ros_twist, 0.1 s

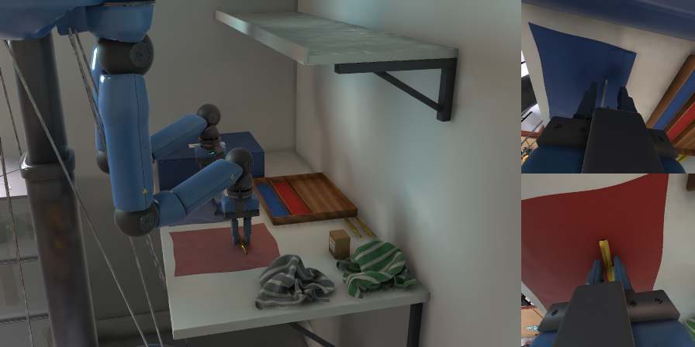R 350 -78 17, 0 0 -100, 100 -8 0, 23. L 342 254 62, 0 0 -100, 100 -8 0, 39. Base. Camera 9 -1374 709, 28 90 -35, 95 -30 -1

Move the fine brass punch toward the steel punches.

right_twist: {linear: {x: 0.000, y: 0.000, z: 0.000}, angular: {x: 0.00, y: 0.00, z: 0.00}}
right_gripper: {position: 0.029}
left_twist: {linear: {x: 0.000, y: 0.000, z: 0.000}, angular: {x: 0.00, y: 0.00, z: 0.00}}
left_gripper: {position: 0.039}
cmd_vel: {linear: {x: 0.000, y: 0.000}, angular: {z: 0.00}}
